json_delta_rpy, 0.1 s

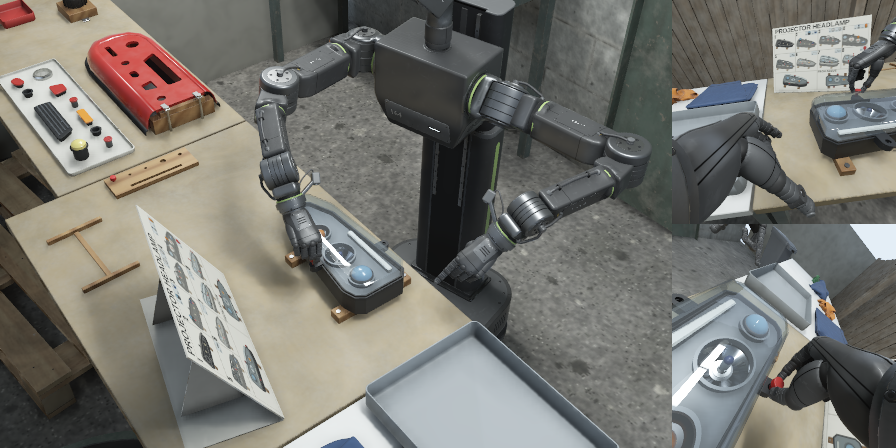R 619 79 94, -1 4 -100, 39 92 4, 5, tips 13 27 105, 13 51 105, 6 38 54, -9 35 48, -18 35 44. L 483 343 119, 0 -55 -84, -100 1 0, 60, tips 13 11 103, 13 -87 104, 5 -37 62, -8 -33 56, -18 -32 50. Base. Camera 1528 933 1311, -56 -49 -67, -64 77 -3

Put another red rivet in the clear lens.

{"right": {"position": {"x": 0.9, "y": -0.2, "z": -1.6}, "grip": 0.01}}
